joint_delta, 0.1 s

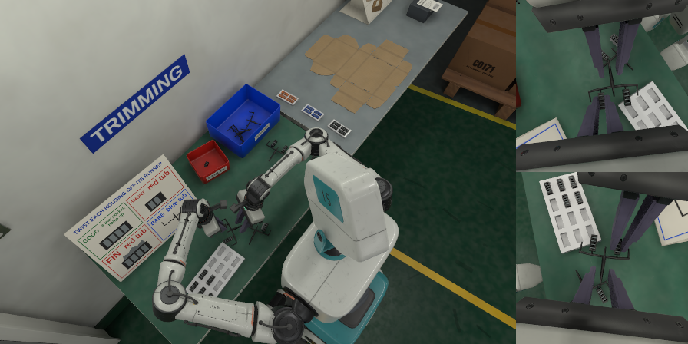R joints 75 21 -80 111 71 -80 22, 403 45 854, 14 32 -94, 91 -41 0, 29. L joints 105 32 -113 95 115 -67 121, 456 97 863, -10 -22 -97, -91 41 0, 13. Torso joints 302. Base. Camera 22 319 2141, 33 -34 -88, -77 -63 -4

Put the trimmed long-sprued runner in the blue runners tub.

R500500500500500500500471 L500500500500500500500487 B500500500
